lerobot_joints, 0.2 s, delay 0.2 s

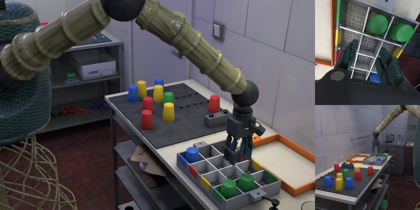R joints 133 33 2 85 -32 -48 77, 791 -533 124, 0 0 -100, -98 -21 0, 57. Torso joints 688. Base. Camera 227 -1513 841, 25 87 -44, 96 -27 1
{"j1.pos": 132.8, "j2.pos": 33.0, "j3.pos": 1.8, "j4.pos": 85.4, "j5.pos": -32.3, "j6.pos": -47.5, "j7.pos": 76.8, "grip.pos": 50, "t1.pos": 688.5, "forward.pos": 0.0, "left.pos": 0.0, "turn_left.pos": 0.0}

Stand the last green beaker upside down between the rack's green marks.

{"j1.pos": 134.2, "j2.pos": 26.4, "j3.pos": 3.4, "j4.pos": 92.9, "j5.pos": -30.9, "j6.pos": -43.1, "j7.pos": 84.3, "grip.pos": 59, "t1.pos": 688.8, "forward.pos": 0.1, "left.pos": 0.0, "turn_left.pos": 0.0}
